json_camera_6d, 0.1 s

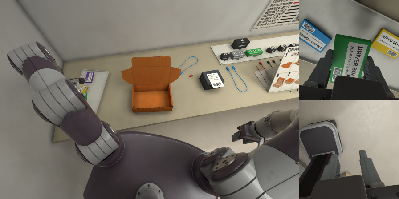R 406 180 627, 1 48 88, 98 19 -11, 38. L -440 -14 837, 0 49 87, -12 -87 49, 57. Base. Camera 827, 0 -48 -88
{"right": {"position": [0.406, 0.180, 0.627], "rotation": [0.221, -0.858, 0.464, 0.975, 0.191, -0.112], "gripper": 0.038}, "left": {"position": [-0.440, -0.014, 0.837], "rotation": [-0.993, 0.104, -0.053, -0.116, -0.867, 0.485], "gripper": 0.057}, "base": [0.000, 0.000, 0.000]}

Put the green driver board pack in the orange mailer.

{"right": {"position": [0.406, 0.180, 0.627], "rotation": [0.221, -0.858, 0.464, 0.975, 0.191, -0.111], "gripper": 0.038}, "left": {"position": [-0.402, -0.018, 0.834], "rotation": [-0.993, -0.103, 0.062, 0.120, -0.868, 0.482], "gripper": 0.047}, "base": [0.000, 0.000, 0.000]}
